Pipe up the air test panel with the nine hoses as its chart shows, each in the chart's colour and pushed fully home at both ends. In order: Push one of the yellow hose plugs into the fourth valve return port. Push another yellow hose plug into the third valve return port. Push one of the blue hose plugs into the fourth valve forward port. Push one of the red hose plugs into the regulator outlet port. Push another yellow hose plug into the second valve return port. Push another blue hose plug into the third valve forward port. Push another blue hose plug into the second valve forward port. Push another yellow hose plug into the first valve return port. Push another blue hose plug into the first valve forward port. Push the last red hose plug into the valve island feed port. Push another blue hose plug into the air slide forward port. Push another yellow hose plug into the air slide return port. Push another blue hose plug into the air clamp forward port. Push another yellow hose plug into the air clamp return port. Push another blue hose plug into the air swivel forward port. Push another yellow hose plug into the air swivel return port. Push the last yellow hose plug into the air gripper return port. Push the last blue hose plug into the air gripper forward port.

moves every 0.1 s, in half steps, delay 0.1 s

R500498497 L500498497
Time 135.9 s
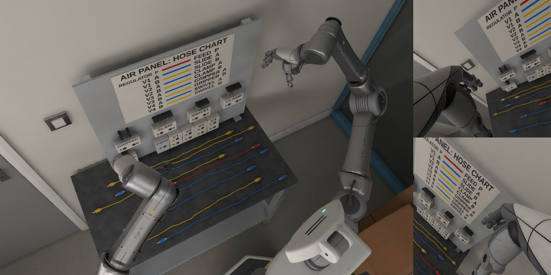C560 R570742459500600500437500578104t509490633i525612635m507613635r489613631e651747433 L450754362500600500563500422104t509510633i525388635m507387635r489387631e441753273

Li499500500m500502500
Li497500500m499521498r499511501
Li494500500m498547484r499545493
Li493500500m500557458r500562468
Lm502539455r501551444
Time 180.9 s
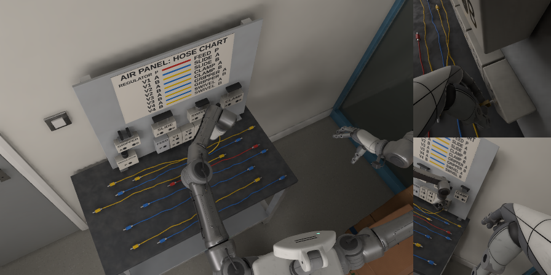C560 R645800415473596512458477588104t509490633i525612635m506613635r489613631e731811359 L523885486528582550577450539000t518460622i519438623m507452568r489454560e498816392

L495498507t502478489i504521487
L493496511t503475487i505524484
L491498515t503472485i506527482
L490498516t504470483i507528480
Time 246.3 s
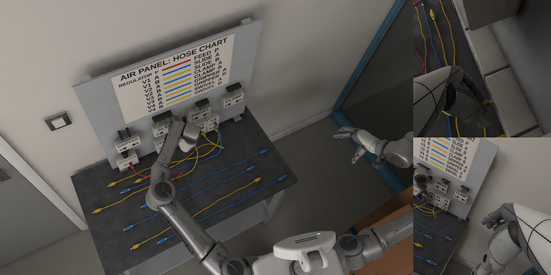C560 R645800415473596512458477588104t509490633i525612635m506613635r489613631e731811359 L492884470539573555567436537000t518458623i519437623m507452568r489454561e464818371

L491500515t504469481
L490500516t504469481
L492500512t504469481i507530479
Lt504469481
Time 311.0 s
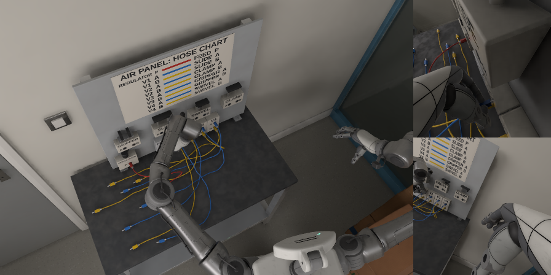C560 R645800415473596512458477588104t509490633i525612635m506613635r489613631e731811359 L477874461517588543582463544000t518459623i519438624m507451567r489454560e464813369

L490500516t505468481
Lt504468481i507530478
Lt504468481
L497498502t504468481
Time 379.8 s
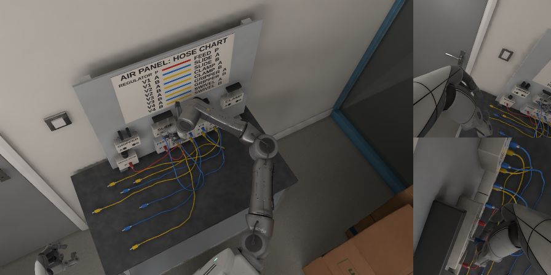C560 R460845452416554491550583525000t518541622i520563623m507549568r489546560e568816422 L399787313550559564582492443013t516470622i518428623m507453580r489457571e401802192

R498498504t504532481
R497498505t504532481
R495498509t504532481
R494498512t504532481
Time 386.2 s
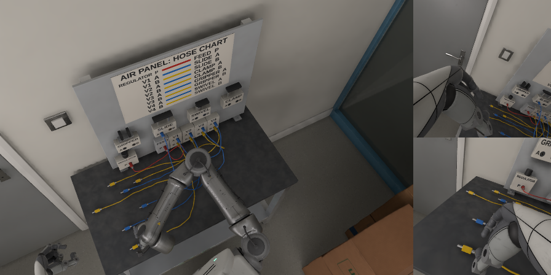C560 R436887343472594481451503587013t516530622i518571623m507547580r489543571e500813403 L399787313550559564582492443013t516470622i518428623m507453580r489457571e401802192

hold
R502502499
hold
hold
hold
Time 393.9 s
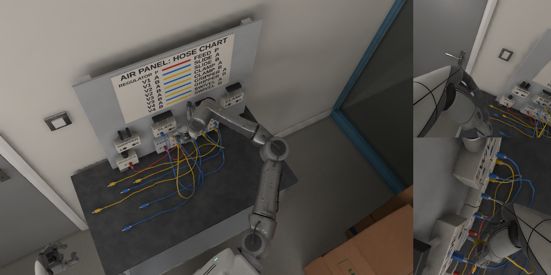C560 R472845452416554492551583524000t518540622i519562623m507548567r489546560e579816420 L399787313550559564582492443013t516470622i518428623m507453580r489457571e401802192

hold
hold
R500498497498500501500
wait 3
R500498503503498500500
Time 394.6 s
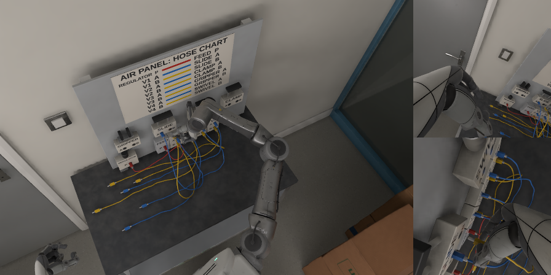C560 R472845452416553492550583524000t518540622i519562623m507548567r489546560e579816420 L399787313550559564582492443013t516470622i518428623m507453580r489457571e401802192

R498498507504496502500
R496498511504496502500
R496498514
R496498514503498500500
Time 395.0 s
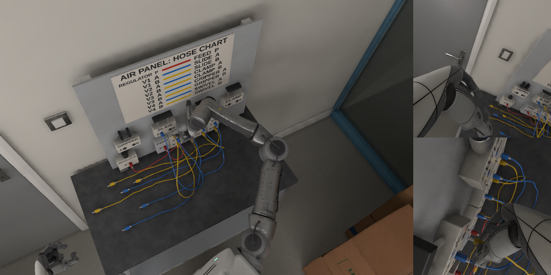C560 R471845454416553491549583527000t518540622i519562623m507548567r489546560e579817420 L399787313550559564582492443013t516470622i518428623m507453580r489457571e401802192

R494500512
R495498509
R498498507
hold
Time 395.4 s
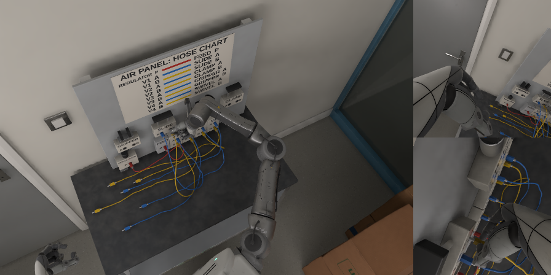C560 R470845457416553491549583528000t518539622i519562623m507548567r489546560e576817421 L399787313550559564582492443013t516470622i518428623m507453580r489457571e401802192

Rt501509496i502491495
Rt501511495i502490494
Rt501513495i502488494
R500498500t502515494i503486493
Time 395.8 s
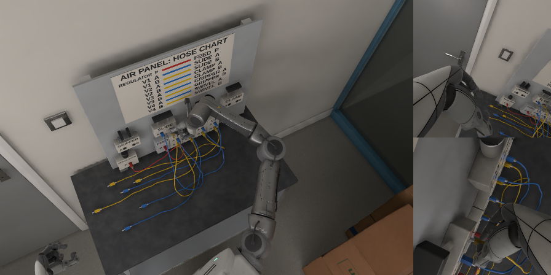C560 R470845457416553491549583528000t518539622i519562623m507548567r489546560e576817421 L399787313550559564582492443013t516470622i518428623m507453580r489457571e401802192

Rt502516493i503485492
Rt502517493i503484491
Rt501516493
Rt502517493
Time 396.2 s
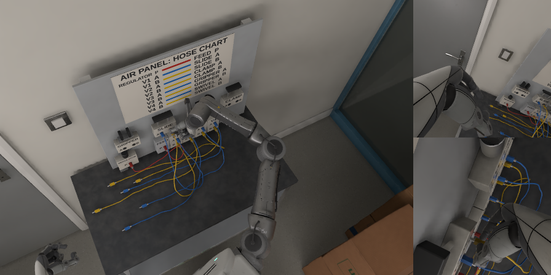C560 R470845457416553491549583528000t518540622i519562623m507548567r489546560e576817421 L399787313550559564582492443013t516470622i518428623m507453580r489457571e401802192

Rt501517492
Rt501517492
Rt503523488i505478486m500500501r500500501
R498498501t504530483i507472480
Rt504531482i507472479
R498498501t504532482i507471479
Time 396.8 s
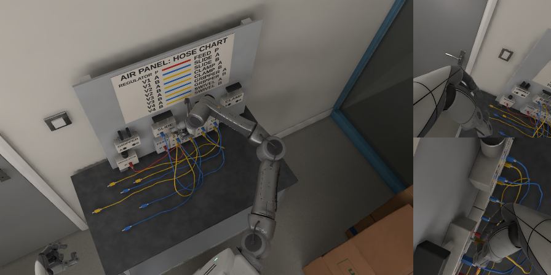C560 R470845457416553491549583528000t518540622i519562623m507548568r489546561e576817421 L399787313550559564582492443013t516470622i518428623m507453580r489457571e401802192

R497498502t504532482r500500499
R495498507t504532482
R495498509t504531482i507470478
R493500511t504531482
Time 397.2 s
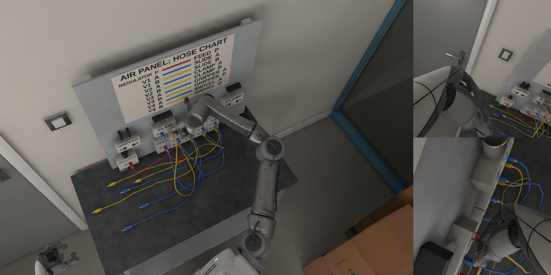C560 R469845458416553491549583528000t518541623i519562623m507548568r489546560e575817421 L399787313550559564582492443013t516470622i518428623m507453580r489457571e401802192

R493498513t504531482
R492498516t504531482
R492500516t504531482i507470479
Rt504531482
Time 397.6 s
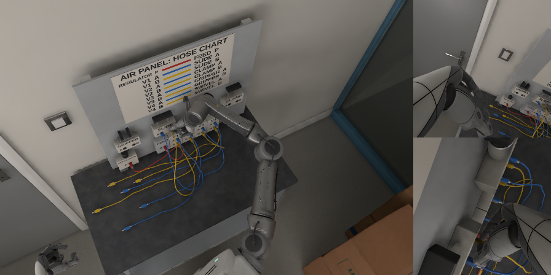C560 R468845459416553490549583528000t518541622i519562623m507548568r489546560e573818421 L399787313550559564582492443013t516470622i518428623m507453580r489457571e401802192

R496498508501502502500t504531482
R500498503t504531482
R500498500t504531482
R500498500t504531482
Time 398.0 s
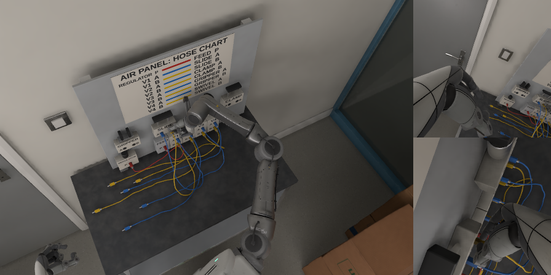C560 R468845459416553492549583528000t518541622i519562623m507548568r489546560e574817421 L399787313550559564582492443013t516470622i518428623m507453580r489457571e401802192

R500498500t504531482
Rt504531482
Rt504531482
R502498499t504531482
Rt504531482
Rt504531482
Rt504531482
Rt504531482
Rt504531482
Rt504531482
Rt504531482
Rt503526486i505475484
Rt501510496i502490495
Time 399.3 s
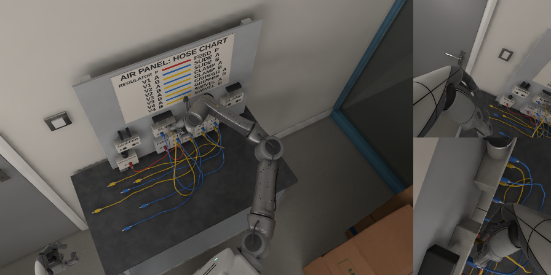C560 R468845459416553492549583528000t518541622i519562623m507548568r489546560e574817421 L399787313550559564582492443013t516470622i518428623m507453580r489457571e401802192

Rt500499500i499500500
R502498499i500501500
Rt500499500i500501500
Rt500499500i500501500
Rt500498500i500503500
Rt499493500i499507500m500499503r500499503
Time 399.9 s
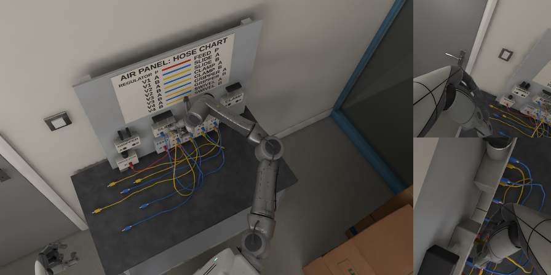C560 R469845459416553491549583528001t518538623i519564623m507548568r489546560e574817421 L399787313550559564582492443013t516470622i518428623m507453580r489457571e401802192

Rt499491499i499509500m500499506r500498506
Rt499494499i499505500m500500506r500498508
Rm500500507r500498507
Ri500499500m499500506r500499505
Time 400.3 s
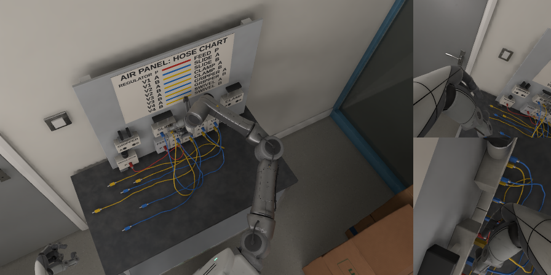C560 R468845459416553491549583528013t516530622i518572623m507548574r489544567e574817421 L399787313550559564582492443013t516470622i518428623m507453580r489457571e401802192

hold
Rm500500502
hold
R504496499
R509494498
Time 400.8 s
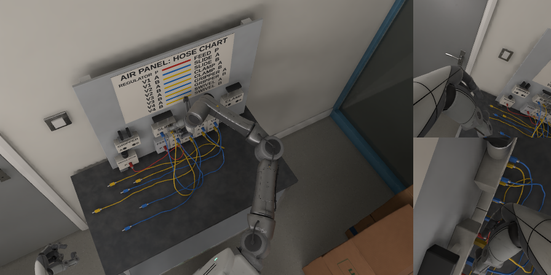C560 R468845459416553491549583528013t516530622i518571623m507547580r489543571e574817421 L399787313550559564582492443013t516470622i518428623m507453580r489457571e401802192

R517490492500498500500
R522484485
R524478473504494499500
R526472459509490498500
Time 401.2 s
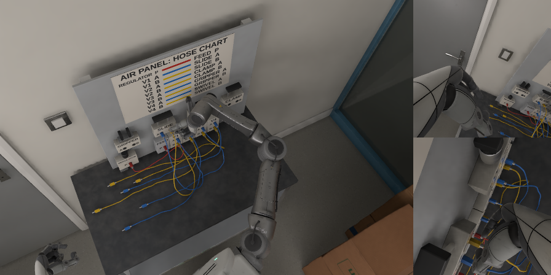C560 R472843457416553491549582529013t516530622i518571623m507547580r489543571e577817421 L399787313550559564582492443013t516470622i518428623m507453580r489457571e401802192

R517470441512482496500
R505470427515476496500
R492476419518474493500
R482482417519472492500
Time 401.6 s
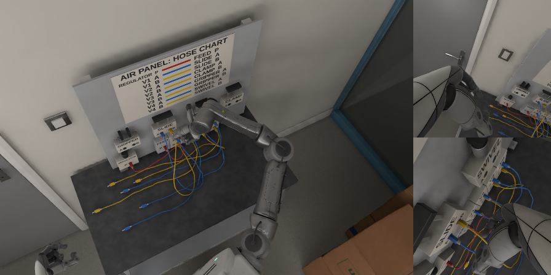C560 R475837443419557485546577544013t516530622i518571623m507547580r489543571e583813418 L399787313550559564582492443013t516470622i518428623m507453580r489457571e401802192

R471490416521470494500
R462496417519470495500
R458502421519470495500
R456508422521468494500
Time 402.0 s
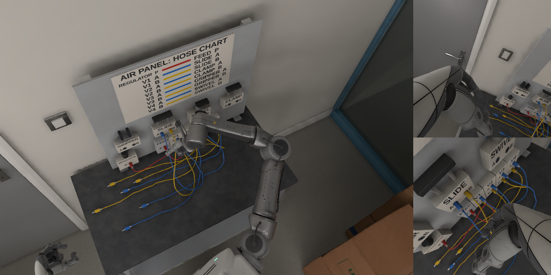C560 R468836425426563477537567564013t516530622i518571623m507547580r489543571e579810419 L399787313550559564582492443013t516470622i518428623m507453580r489457571e401802192

R454512424521470494500e447488507
R453516425521470494500
R454520427521470494500
R454524429519470495500
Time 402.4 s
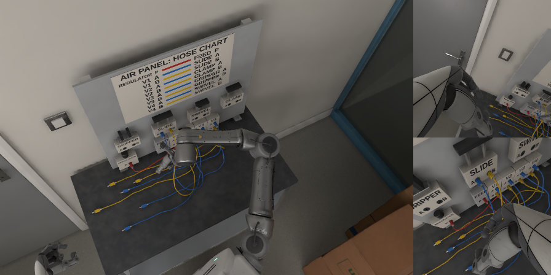C560 R457840408435571472523553581013t516530622i518571623m507547580r489543571e568808420 L399787313550559564582492443013t516470622i518428623m507453580r489457571e401802192

R454528429519470495500
R454532429521472494500
R455536431521472494500
R456540432519470495500
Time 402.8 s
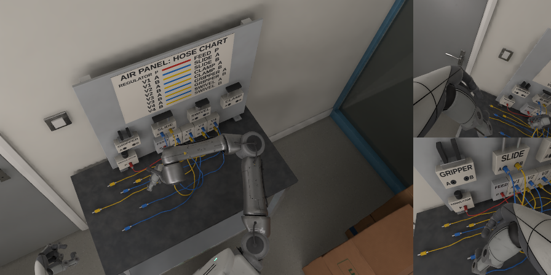C560 R447847393446578470506539592013t516530622i518571623m507547580r489543571e552808421 L399787313550559564582492443013t516470622i518428623m507453580r489457571e401802192

R459544436519470495500
R460548440522472495500e426502487
R461552442522470495500
R462556443521470494500
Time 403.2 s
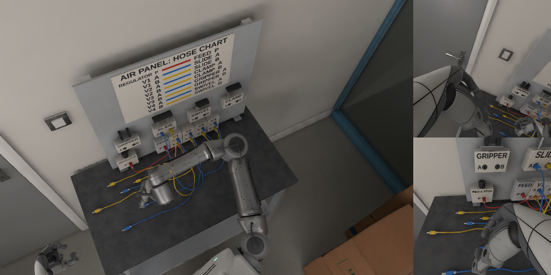C560 R438858379456585472486524596013t516530622i518571623m507547580r489543571e536808419 L399787313550559564582492443013t516470622i518428623m507453580r489457571e401802192

R464562449519472495500
R467566455520472497500
R470572460520472497500
R474576464517474496500
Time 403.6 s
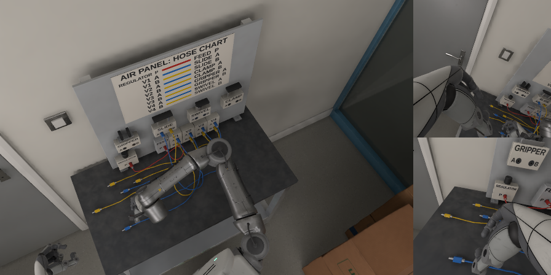C560 R430872369466591477466510593013t516530622i518571623m507547580r489543571e520812415 L399787313550559564582492443013t516470622i518428623m507453580r489457571e401802192

R479572473515480496500
R485564481510484497500
R491548489507490499500
R495532494
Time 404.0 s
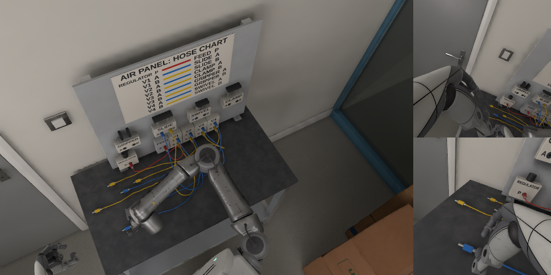C560 R425888363472594482452503588013t516530622i518571623m507547580r489543571e510819412 L399787313550559564582492443013t516470622i518428623m507453580r489457571e401802192

R499516496
hold
hold
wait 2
R502498503
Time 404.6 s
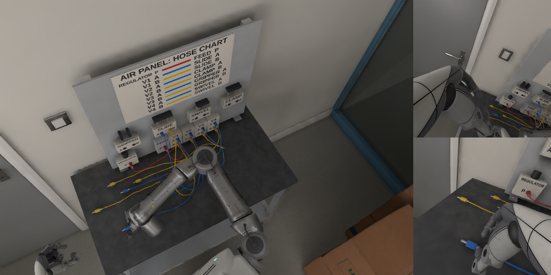C560 R424891363472594482452502588013t516530622i518571623m507547580r489543571e508822411 L399787313550559564582492443013t516470622i518428623m507453580r489457571e401802192

hold
hold
hold
R499504498
R495510497
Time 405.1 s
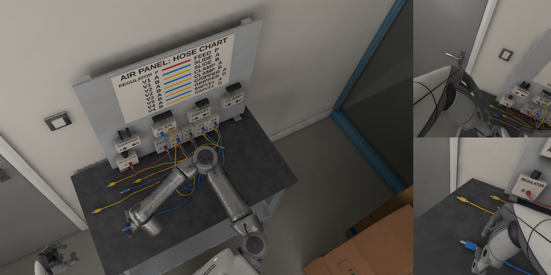C560 R424891363471594482452502588013t516530622i518571623m507547580r489543571e508822411 L399787313550559564582492443013t516470622i518428623m507453580r489457571e401802192

R491518495
R489524493
R492524493
R495520497500502500500
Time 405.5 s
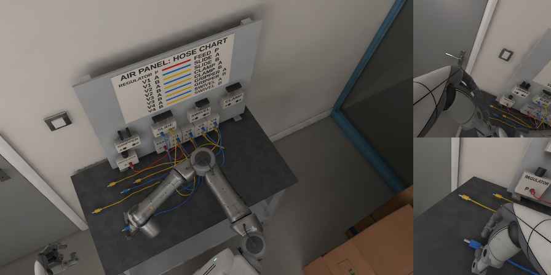C560 R422895362472594482452502588013t516530622i518571623m507547580r489543571e506825410 L399787313550559564582492443013t516470622i518428623m507453580r489457571e401802192

R498516497
R498510497
hold
hold
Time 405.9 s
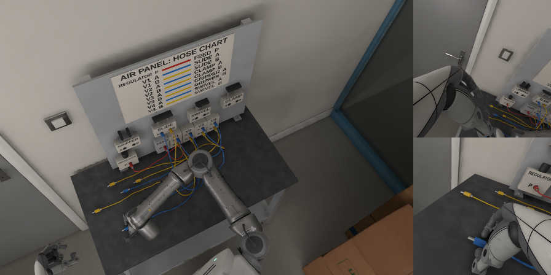C560 R421898362472594483453502588013t516530622i518571623m507547580r489543571e504827409 L399787313550559564582492443013t516470622i518428623m507453580r489457571e401802192

Rt500504500i500497500m500500499r500500499
Rt500508498i501493498m500500496r500500497
Rt501513497i502488496
Rt502521493i504480491m500500497r500500497
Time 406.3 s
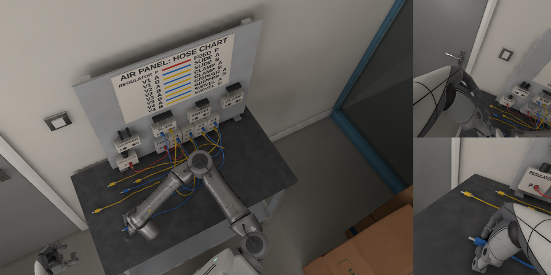C560 R420899361472594483453502588005t517536621i519566621m507547577r489543569e504827409 L399787313550559564582492443013t516470622i518428623m507453580r489457571e401802192

Rt502527488i505475485m500500497r500500497
Rt502521491i503480489m500500497r500500497
R503498500t502521492i501481490m500500497r500501497
Rt502522491i503480489m500500497r500501497
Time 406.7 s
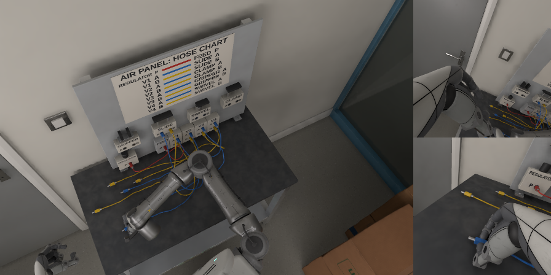C560 R420899361472594483452502588000t518539620i519562621m507547573r489543565e504827409 L399787313550559564582492443013t516470622i518428623m507453580r489457571e401802192

Rt502523490m500500497r500501497
Rt502525489i504477487m500501497r500501498
Rt503525488i504477486r500501499
Rt503526487i505476485r500501499
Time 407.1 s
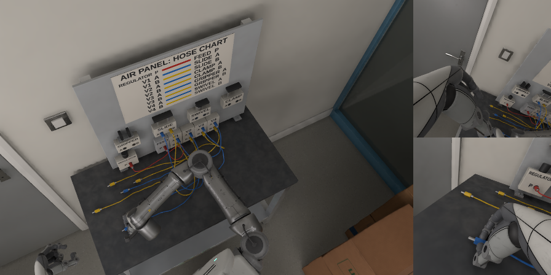C560 R421898361472594483453502588000t518540621i520562622m507548569r489545562e504827409 L399787313550559564582492443013t516470622i518428623m507453580r489457571e401802192

R503502500t503527486r500501499
Rt503526487
R503498500t502523489i504479487m500500499
R504494502t502521491i504481489
R507480502t502518493i503484492r500501499
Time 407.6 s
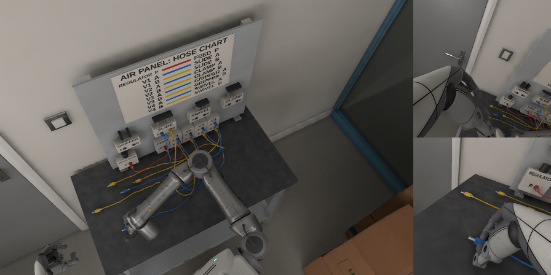C560 R421898361472594483452502588000t518540621i519562622m507548568r489546561e504827409 L399787313550559564582492443013t516470622i518428623m507453580r489457571e401802192

R515466503t501512496i502489495m500501499
R528454506t500506498i501494498m500501498r500501498
R543442509t500505498m500501499r500500499
R560436511t500506497
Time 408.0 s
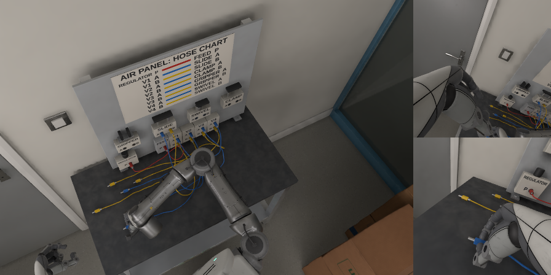C560 R424892362471594483453502588000t518540622i520562622m507549567r489547559e507823410 L399787313550559564582492443013t516470622i518428623m507453580r489457571e401802192

R575440514t501508496i501492496m500500501r500500501
R586446515t501510496i502491495
R594456515t501512495i502489494m500499501
R598464514t501513495i502488494
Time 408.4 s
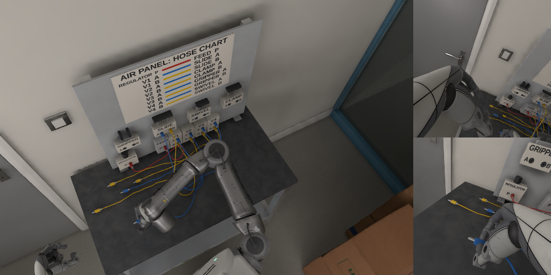C560 R439879365471594483453501588000t518539621i519562622m507549567r489547560e521813415 L399787313550559564582492443013t516470622i518428623m507453580r489457571e401802192

R602468516t501515494i502486493
R595470519497502500500t501515494
R582474526494508499500t502516494i503485493e600478510
R568476540490512500500t502516493
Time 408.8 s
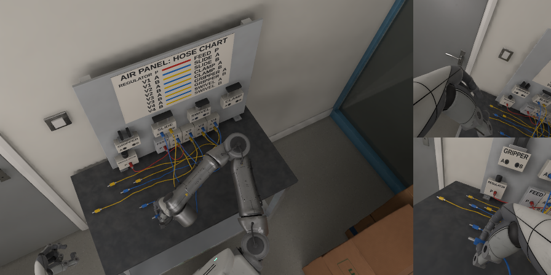C560 R459872369470594482453502588000t518539622i519562622m507549568r489547560e541808420 L399787313550559564582492443013t516470622i518428623m507453580r489457571e401802192

R556476555487518503500t502516493i503485492
R560476565484522502500t501514494i501487493
R572474571483526504500t501509497i498492496
R589472573481526505500t501507498i498494497
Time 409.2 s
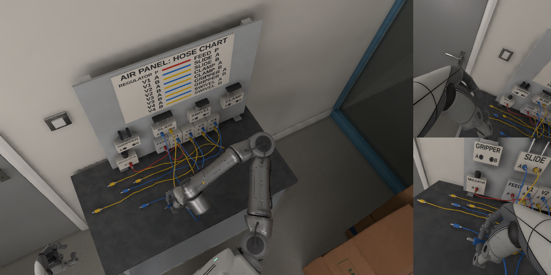C560 R473867380466591478465509593000t518540622i522561623m507548568r489547560e566806420 L399787313550559564582492443013t516470622i518428623m507453580r489457571e401802192

R603472571481526505500t501507497 L504498499
R618468565481528505500
R626466553481528505500t501508497
R626462533481526505500t501510496i501492496
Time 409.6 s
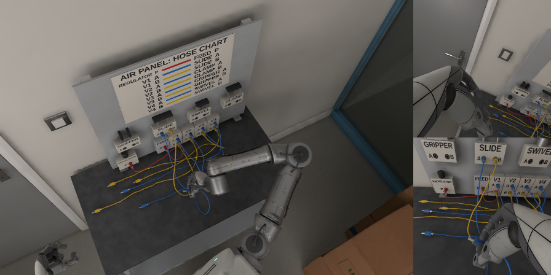C560 R494861395457586473484522596000t518539622i519561623m507548568r489547560e603806407 L399787313550559564582492443013t516470622i518428623m507453580r489457571e401802192

R621458514480526503500t502512496i502490495
R604456496480528503500t502513495i502488494e596496383
R588456489481528505500t502515494i502487493e571508400
R569456519479526506500t502516493i503485492
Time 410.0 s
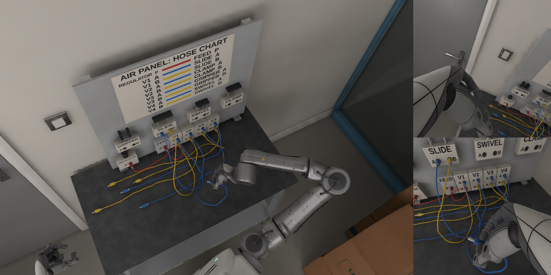C560 R519852399448580471503535593000t518540622i519561623m507548568r489547560e631804379 L399787313550559564582492443013t516470622i518428623m507453580r489457571e401802192

R555456559478526505500t502516493
R548460582480526503500t502516493
R541462587480526503500t502516493
R538464590480526503500
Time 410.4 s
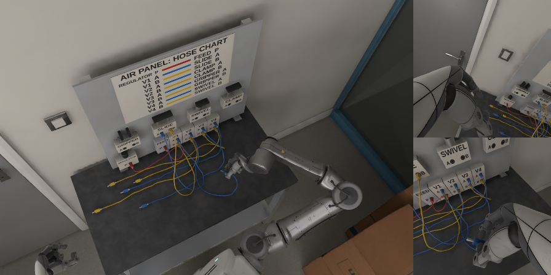C560 R532842409438573471519550585000t518540622i524561623m507548568r489547560e638805369 L399787313550559564582492443013t516470622i518428623m507453580r489457571e401802192

R534468591483528504500
R531474593483528504500
R528482596481528505500
R525490598481528505500i498485491
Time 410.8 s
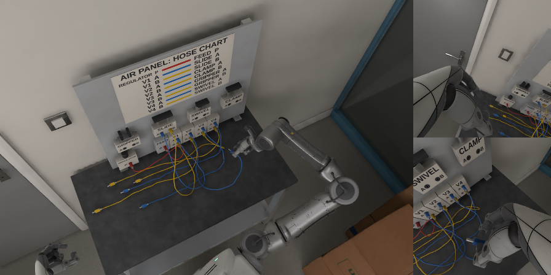C560 R540834429430567474533562571000t518540622i525561623m507548568r489547560e635804374 L399787313550559564582492443013t516470622i518428623m507453580r489457571e401802192

R523498599483528504500
R519506597483528504500
R515514598483528504500t504517492i503486492
R512524598483528504500
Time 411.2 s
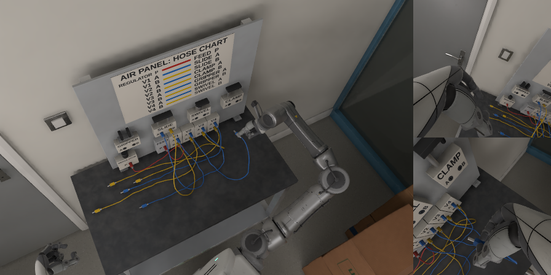C560 R545833451423560479543573553000t518539622i519561623m507548568r489547560e628805384 L399787313550559564582492443013t516470622i518428623m507453580r489457571e401802192

R508532596484528505500
R500536590485526504500
R492538583487522503500
R485534571491518502500
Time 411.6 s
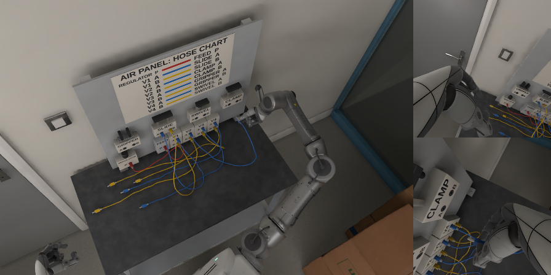C560 R547839473417555487548581533000t518540622i520561623m507548568r489547560e619808396 L399787313550559564582492444013t516470622i518428623m507453580r489457571e401802192

R481526559494512499500e450512540
R481514541499508498500
R482504525
R487502513t504514494i502488493
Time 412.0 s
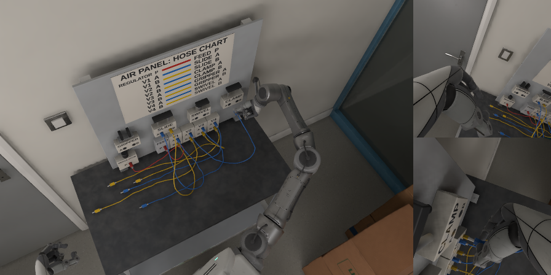C560 R544845487416553492550583524000t518540622i520561623m507548568r489547560e609811405 L399787313550559564582492443013t516470622i518428623m507453580r489457571e401802192

R493500508500500500500t504509496i501493496
R497498502500500500500t503507497i500495497
Rt504507497
Rt504507497
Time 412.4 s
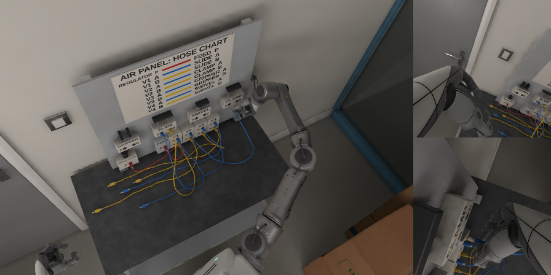C560 R543845489416553492550583524000t518540622i519562623m507548568r489547560e606812407 L399787313550559564582492443013t516470622i518428623m507453580r489457571e401802192

Rt504507497
Rt504506497
Rt503506497
R499498496t503506498
